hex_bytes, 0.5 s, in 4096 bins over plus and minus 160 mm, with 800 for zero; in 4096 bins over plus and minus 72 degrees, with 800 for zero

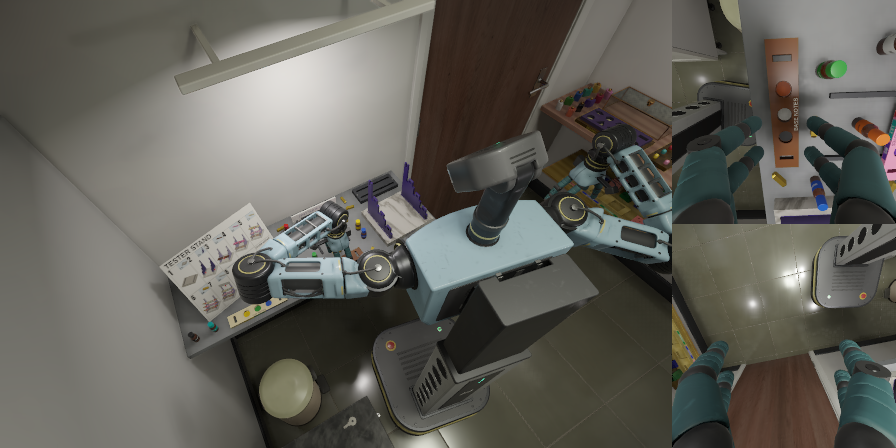R 656 845 676, -1 100 0, -96 0 -28, 112, tips 19 -66 131, 19 66 131, -19 66 131, -19 -66 131. L -70 995 592, -1 100 -1, -43 0 90, 46, tips 19 31 131, 19 -31 131, -19 -30 131, -19 31 131. Base. Camera 1061, -6 81 59, 100 8 0

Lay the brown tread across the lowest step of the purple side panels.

8017FA80380080080000080080080080080080080080080080080080080780880D7FB7FB7F3968800800800800800800800800800800800800800800800
